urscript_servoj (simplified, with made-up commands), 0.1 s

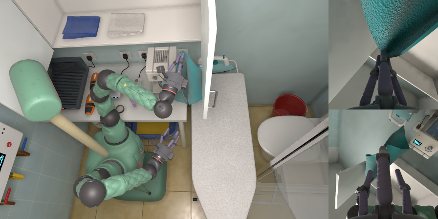R joints -10 3 21 134 124 59 -52, 432 64 1130, 50 87 0, -43 25 -87, 70. L joints -34 -4 33 68 -120 106 -44, 489 275 1517, 30 93 20, -52 34 -78, 6. Torso joints 171. Camera 543 -349 2297, -13 43 -89, 99 5 -12
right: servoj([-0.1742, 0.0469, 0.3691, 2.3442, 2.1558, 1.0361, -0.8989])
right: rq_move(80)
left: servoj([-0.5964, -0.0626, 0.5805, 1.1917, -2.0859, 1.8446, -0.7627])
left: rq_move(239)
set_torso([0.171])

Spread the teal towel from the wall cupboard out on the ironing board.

left: servoj([-0.5962, -0.0620, 0.5800, 1.1919, -2.0868, 1.8453, -0.7646])
left: rq_move(255)
